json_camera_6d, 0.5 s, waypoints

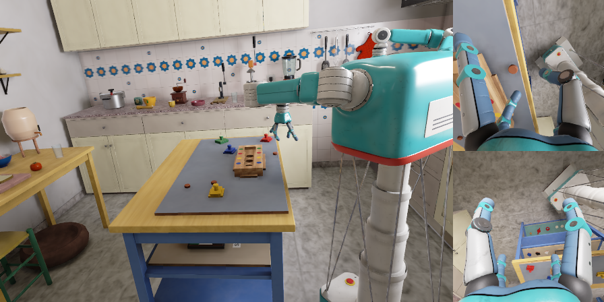R 740 -339 1372, 9 94 33, -87 24 -43, 126, tips 0 -73 123, 72 0 123, 0 72 123, -72 0 123. L 276 -68 1361, 9 94 33, 87 -24 43, 45, tips 0 31 124, 95 0 110, 0 -28 124, -95 0 110. Base. Camera 518, -9 -94 -34
{"right": {"position": [0.740, -0.339, 1.372], "rotation": [0.485, 0.253, -0.838, -0.870, 0.236, -0.432], "gripper": 0.126, "thumb": [0.000, -0.073, 0.123], "index": [0.072, 0.000, 0.123], "middle": [0.000, 0.072, 0.123], "ring": [-0.072, 0.000, 0.123]}, "left": {"position": [0.276, -0.068, 1.361], "rotation": [-0.484, -0.251, 0.838, 0.871, -0.237, 0.432], "gripper": 0.045, "thumb": [0.000, 0.031, 0.124], "index": [0.095, 0.000, 0.110], "middle": [0.000, -0.028, 0.124], "ring": [-0.095, 0.000, 0.110]}, "base": [0.000, 0.000, 0.000]}

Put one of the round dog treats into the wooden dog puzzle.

{"right": {"position": [0.740, -0.339, 1.372], "rotation": [0.485, 0.253, -0.837, -0.870, 0.236, -0.432], "gripper": 0.126, "thumb": [0.000, -0.073, 0.123], "index": [0.072, 0.000, 0.123], "middle": [0.000, 0.072, 0.123], "ring": [-0.072, 0.000, 0.123]}, "left": {"position": [0.242, -0.011, 1.383], "rotation": [-0.477, -0.256, 0.841, 0.875, -0.227, 0.427], "gripper": 0.040, "thumb": [0.000, 0.027, 0.123], "index": [0.097, 0.000, 0.108], "middle": [0.000, -0.027, 0.124], "ring": [-0.097, 0.000, 0.108]}, "base": [0.000, 0.000, 0.000]}
